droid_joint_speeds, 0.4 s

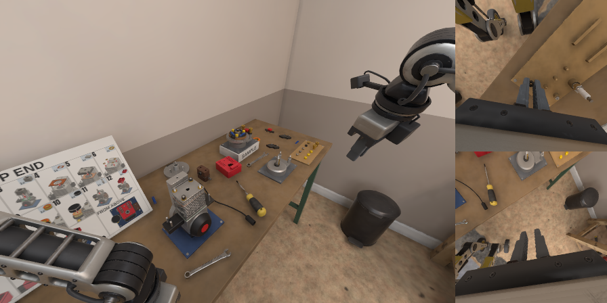R joints 131 76 -113 116 -89 92 18, 409 -362 317, 28 -11 -95, 32 -93 20, 15. L joints 86 35 -121 131 -116 67 80, 265 116 46, 0 0 -100, 37 93 -1, 9. Torso joints 448. Base. Camera 128 -14 541, 82 -13 -55, -16 -99 0

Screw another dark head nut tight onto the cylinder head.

[0.00, 0.00, 0.00, 0.00, 0.00, 0.00, 0.00, 0.86, 0.33, -0.12, 0.52, -0.33, 0.81, 0.30, 0.95, 1.00, 0.002, 0.000, 0.000, 0.000]
